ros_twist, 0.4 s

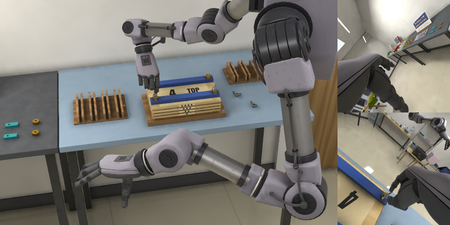R 472 -368 137, 0 0 -100, -43 91 0, 3, tips 15 33 124, 21 58 124, 5 43 74, -11 40 65, -27 37 59. L 432 342 310, 41 23 -89, -91 21 -36, 96, tips 15 12 123, 26 -105 124, 5 -106 125, -16 -106 122, -40 -102 103. Base. Camera 62 1276 1264, 17 -79 -59, -98 -19 -3

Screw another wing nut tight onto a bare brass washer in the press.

right_twist: {linear: {x: 0.000, y: 0.003, z: -0.028}, angular: {x: 0.00, y: 0.00, z: 0.01}}
right_gripper: {position: 0.006}
right_thumb: {thumb_x: 0.000, thumb_y: -0.006, thumb_z: 0.001}
right_index: {index_x: 0.000, index_y: 0.008, index_z: 0.003}
right_middle: {middle_x: 0.000, middle_y: 0.002, middle_z: 0.001}
right_ring: {ring_x: 0.000, ring_y: 0.002, ring_z: 0.003}
right_little: {little_x: 0.000, little_y: 0.000, little_z: 0.000}
left_twist: {linear: {x: 0.000, y: 0.000, z: 0.000}, angular: {x: 0.00, y: 0.00, z: 0.00}}
left_gripper: {position: 0.096}
left_thumb: {thumb_x: 0.000, thumb_y: 0.000, thumb_z: 0.000}
left_index: {index_x: 0.000, index_y: 0.000, index_z: 0.000}
left_middle: {middle_x: 0.000, middle_y: 0.000, middle_z: 0.000}
left_ring: {ring_x: 0.000, ring_y: 0.000, ring_z: 0.000}
left_little: {little_x: 0.000, little_y: 0.000, little_z: 0.000}
cmd_vel: {linear: {x: -0.001, y: 0.000}, angular: {z: -0.002}}
